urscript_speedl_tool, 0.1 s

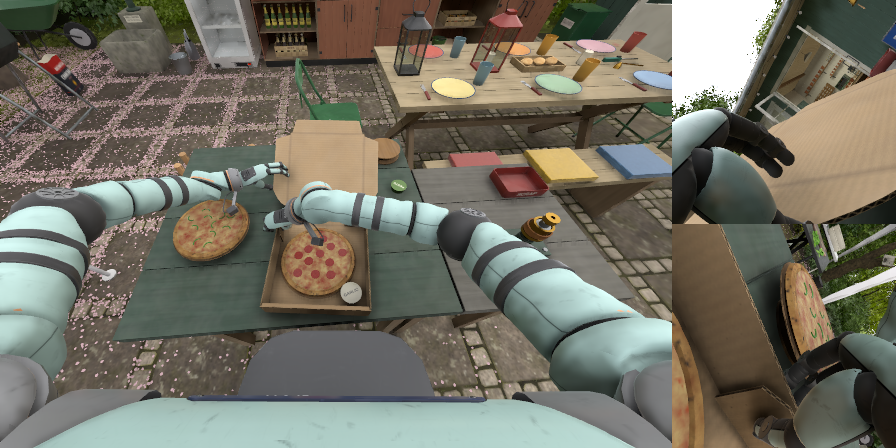R -161 531 341, -16 93 33, -98 -13 -11, 9, tips 14 28 104, 17 58 104, 4 41 106. L -170 498 495, 59 71 39, -67 69 -25, 49, tips 12 -7 104, 18 -68 105, 3 -68 105. Base. Camera 568, 0 83 56, 100 0 0

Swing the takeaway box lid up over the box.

speedl(in_tool([0.008, 0.008, 0.003, 0.00, 0.00, 0.00]), a=5) # right
rq_move(255) # right
set_thumb([0.000, 0.000, 0.000]) # right
set_index([0.000, 0.000, 0.000]) # right
set_middle([0.005, -0.010, -0.006]) # right
speedl(in_tool([-0.016, -0.101, -0.098, 0.14, -0.20, 0.95]), a=5) # left
rq_move(149) # left
set_thumb([0.005, -0.010, 0.000]) # left
set_index([0.000, 0.000, 0.000]) # left
set_middle([0.000, 0.000, 0.000]) # left
set_base([0.000, 0.000, 0.00])
